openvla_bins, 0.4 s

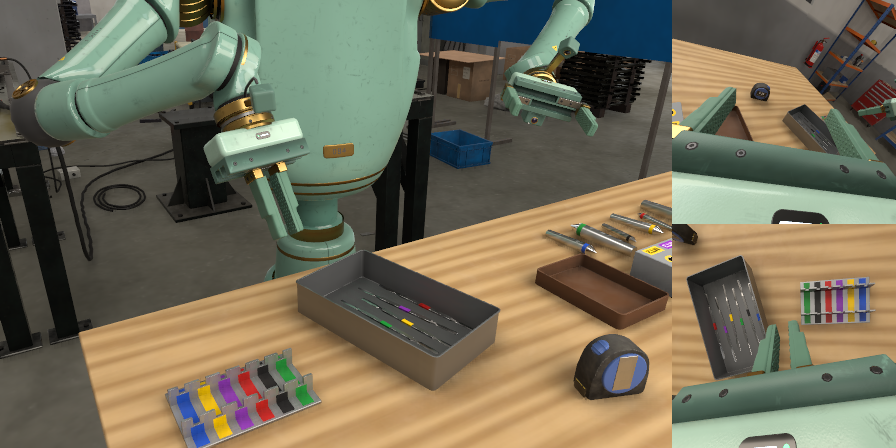R -60 2 656, 35 94 0, -77 28 -57, 13. L 336 -165 855, -12 53 -84, -97 -26 -2, 110. Camera 1289, 0 -91 -41

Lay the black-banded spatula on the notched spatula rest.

138 128 129 136 130 142 30 128 128 128 128 128 128 255
